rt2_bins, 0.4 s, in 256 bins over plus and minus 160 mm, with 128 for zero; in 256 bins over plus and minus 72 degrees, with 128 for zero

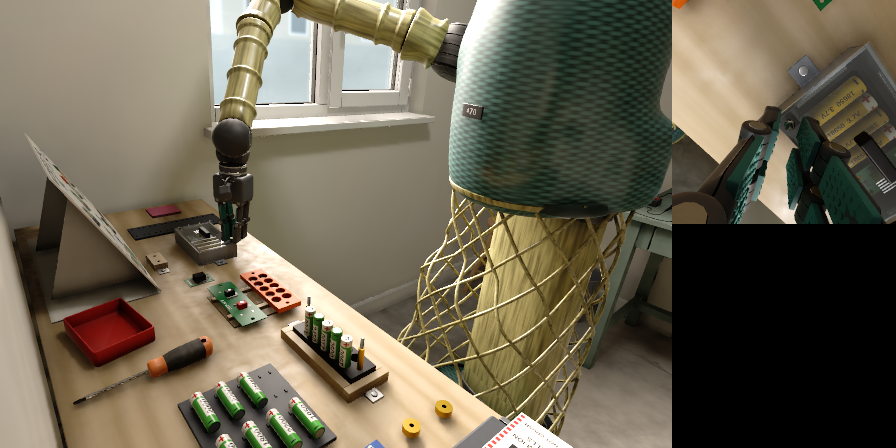R 675 -230 59, 1 0 -100, 73 -69 1, 18. Base. Camera 872 729 484, -41 -83 -38, -91 42 6

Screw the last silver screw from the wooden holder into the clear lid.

0 125 136 128 129 128 53 255 128 128 128
